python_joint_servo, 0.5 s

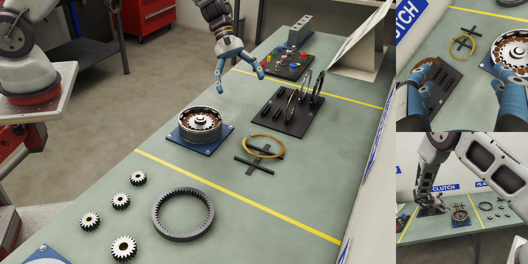R joints -10 47 95 -60 50 -116, 849 -57 1023, 21 -64 -74, -95 4 -31, 121, tips 19 -68 147, 18 68 147, -18 68 147, -18 -68 147. Torso joints 538. Base. Camera 586 -927 1524, 11 78 -62, 99 -15 -1
arm.servo_j([-0.173, 0.819, 1.652, -1.050, 0.878, -2.023])
arm.gripper.move(0.121)
arm.move_thumb(0.019, -0.068, 0.147)
arm.move_index(0.018, 0.068, 0.147)
arm.move_middle(-0.018, 0.068, 0.147)
arm.move_ring(-0.018, -0.068, 0.147)
torso.move(0.538)
base.move(0.000, 0.000, 0.000)

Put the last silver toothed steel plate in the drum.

arm.servo_j([-0.286, 1.146, 1.315, -1.543, 1.119, -2.041])
arm.gripper.move(0.120)
